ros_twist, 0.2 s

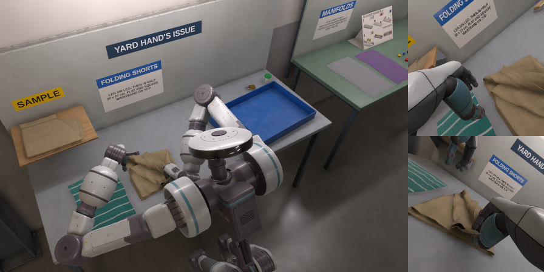R 466 83 864, 32 2 -95, 95 5 32, 14, tips 21 40 153, 30 74 155, 6 75 154. L 612 282 976, 1 -1 -100, -98 20 -1, 61, tips 21 -17 153, 30 -99 155, 6 -99 155. Base. Camera -496 492 2328, 57 -38 -73, -53 -85 2

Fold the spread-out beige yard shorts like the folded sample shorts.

right_twist: {linear: {x: -0.009, y: 0.001, z: -0.003}, angular: {x: -0.02, y: 0.25, z: 0.00}}
right_gripper: {position: 0.018}
right_thumb: {thumb_x: -0.001, thumb_y: -0.008, thumb_z: -0.002}
right_index: {index_x: 0.000, index_y: 0.014, index_z: 0.000}
right_middle: {middle_x: 0.000, middle_y: 0.007, middle_z: 0.001}
left_twist: {linear: {x: 0.000, y: 0.000, z: 0.000}, angular: {x: 0.00, y: 0.00, z: 0.00}}
left_gripper: {position: 0.062}
left_thumb: {thumb_x: 0.000, thumb_y: 0.000, thumb_z: 0.000}
left_index: {index_x: 0.000, index_y: 0.000, index_z: 0.000}
left_middle: {middle_x: 0.000, middle_y: 0.000, middle_z: 0.000}
cmd_vel: {linear: {x: 0.000, y: 0.000}, angular: {z: 0.00}}
